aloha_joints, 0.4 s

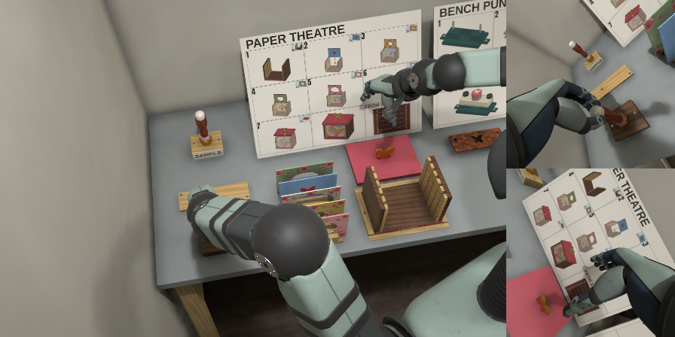R joints 149 28 38 111 46 -5 -14, 529 -183 954, 0 0 -100, 100 0 0, 81, tips 13 -10 103, 18 89 104, 3 90 105, -11 90 102. L joints 156 6 -14 115 -16 -6 -19, 517 255 917, 0 -1 -100, -98 19 0, 14, tips 12 -23 104, 20 -49 106, 5 -49 104, -8 -36 47. Torso joints 607. Base. Camera -28 397 1856, 52 -24 -82, -51 -86 -8
[2.728, 0.109, -0.242, 2.008, -0.277, -0.106, -0.336, 0.17, 0.012, -0.023, 0.104, 0.020, -0.049, 0.106, 0.005, -0.049, 0.104, -0.008, -0.036, 0.047, 2.605, 0.492, 0.666, 1.939, 0.797, -0.089, -0.248, 1.00, 0.013, -0.010, 0.103, 0.018, 0.089, 0.104, 0.003, 0.090, 0.105, -0.011, 0.090, 0.102, 0.607, 0.000, 0.000, 0.000]

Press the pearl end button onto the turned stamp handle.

[2.721, 0.109, -0.241, 2.013, -0.275, -0.104, -0.337, 0.19, 0.012, -0.021, 0.104, 0.020, -0.050, 0.105, 0.004, -0.049, 0.104, -0.008, -0.036, 0.047, 2.606, 0.491, 0.666, 1.938, 0.798, -0.091, -0.248, 1.00, 0.013, -0.010, 0.103, 0.018, 0.089, 0.104, 0.003, 0.090, 0.105, -0.011, 0.090, 0.102, 0.606, 0.000, 0.000, 0.000]
